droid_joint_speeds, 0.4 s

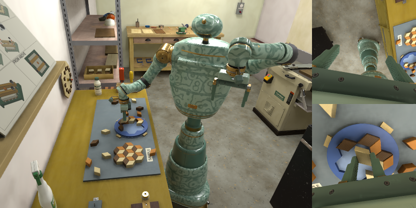R joints -14 30 19 118 86 -137 110, 269 -425 95, 0 -1 -100, -85 -53 0, 29. L joints 129 32 -110 80 161 -120 86, 481 200 503, 0 0 -100, 0 -100 0, 110. Torso joints 481. Base. Camera 1299 205 935, -80 -31 -52, -39 92 4

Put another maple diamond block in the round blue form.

[-0.01, -0.03, -0.01, 0.01, -0.05, 0.03, 0.00, 0.81, 0.00, 0.00, 0.00, 0.00, 0.00, 0.00, 0.00, 0.00, 0.000, 0.000, 0.000, 0.000]
